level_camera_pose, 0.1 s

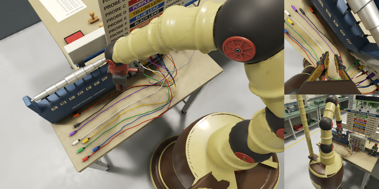R -78 808 398, -2 100 9, 1 -9 100, 19. Camera 986, 2 92 40, 100 -2 0
R480702350498600509501491600019

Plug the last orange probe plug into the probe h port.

R469706343496600508492492599019
